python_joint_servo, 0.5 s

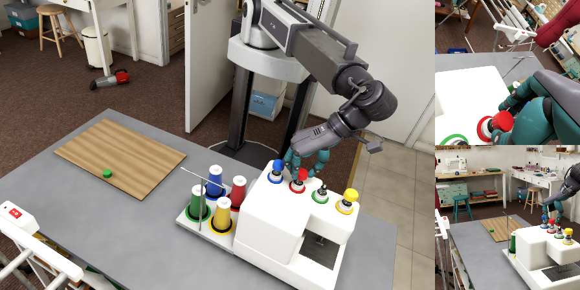R joints -45 93 239 -36 -98 95, 638 426 275, 0 1 -100, 59 -81 -1, 26, tips 15 23 122, 24 63 123, 6 64 123, -8 29 65, -17 31 57. Torso joints 694. Base. Camera 1201 523 798, -65 -39 -65, -56 82 6
arm.servo_j([-0.777, 1.631, 0.239, -0.636, -1.703, 1.651])
arm.gripper.move(0.026)
arm.move_thumb(0.015, 0.023, 0.122)
arm.move_index(0.024, 0.063, 0.123)
arm.move_middle(0.006, 0.064, 0.123)
arm.move_ring(-0.008, 0.029, 0.065)
arm.move_little(-0.017, 0.031, 0.057)
torso.move(0.694)
base.move(0.000, 0.000, 0.000)

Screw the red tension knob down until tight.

arm.servo_j([-0.690, 1.638, 0.144, -0.364, -1.091, 0.641])
arm.gripper.move(0.038)
arm.move_thumb(0.015, 0.021, 0.122)
arm.move_index(0.024, 0.073, 0.123)
arm.move_middle(0.006, 0.073, 0.123)
arm.move_ring(-0.008, 0.030, 0.071)
arm.move_little(-0.017, 0.031, 0.064)
